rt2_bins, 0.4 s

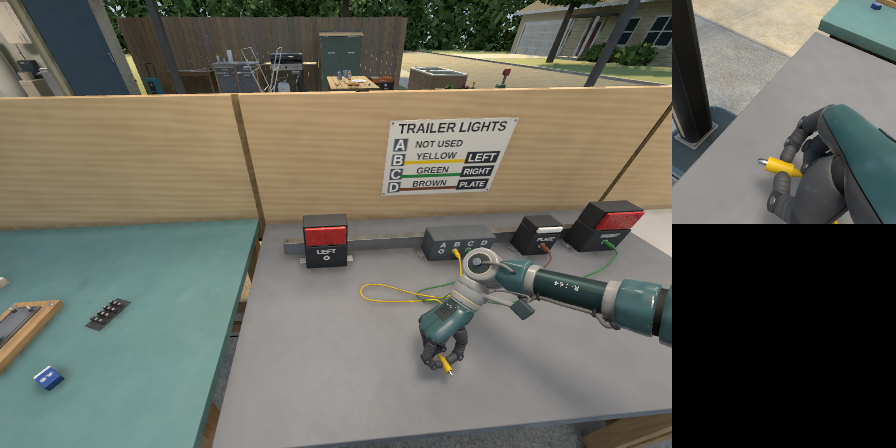R 356 -250 42, -40 -5 -92, -14 99 1, 2, tips 18 34 106, 20 57 108, 7 45 63, -10 43 56, -22 42 51. Base. Camera 139 -12 591, 80 -6 -60, -8 -100 0

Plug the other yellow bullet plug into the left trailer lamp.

0 148 147 138 127 128 188 255 128 128 128 128 128 128 128 128 128 128 128 128 128 128 128 128 128 128
